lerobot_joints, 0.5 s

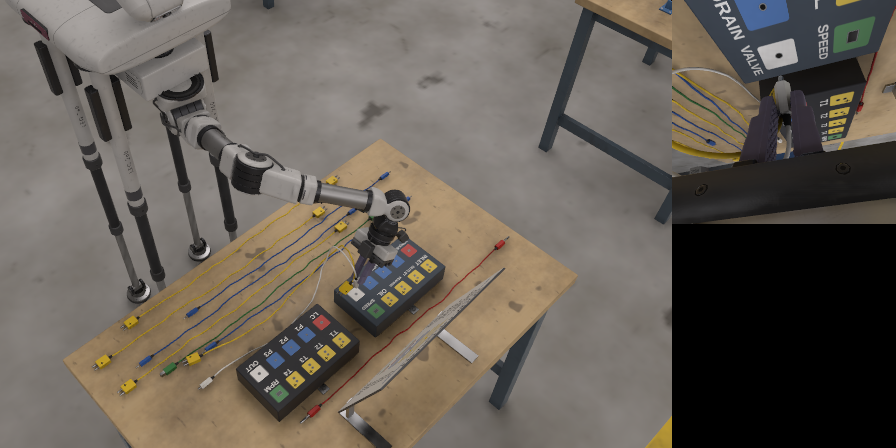R joints 13 103 -114 65 -90 99 -41, 859 66 128, 0 -53 -85, 100 -1 1, 14. Torso joints 674. Base. Camera 1579 -740 1649, -45 45 -77, 69 72 1
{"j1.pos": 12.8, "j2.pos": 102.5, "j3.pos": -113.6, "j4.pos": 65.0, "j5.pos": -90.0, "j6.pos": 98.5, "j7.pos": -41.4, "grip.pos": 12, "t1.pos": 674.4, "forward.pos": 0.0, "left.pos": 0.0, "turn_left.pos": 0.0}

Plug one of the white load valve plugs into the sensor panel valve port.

{"j1.pos": 12.8, "j2.pos": 101.6, "j3.pos": -114.1, "j4.pos": 64.9, "j5.pos": -90.7, "j6.pos": 97.6, "j7.pos": -41.5, "grip.pos": 0, "t1.pos": 674.5, "forward.pos": -0.1, "left.pos": 0.2, "turn_left.pos": 0.0}
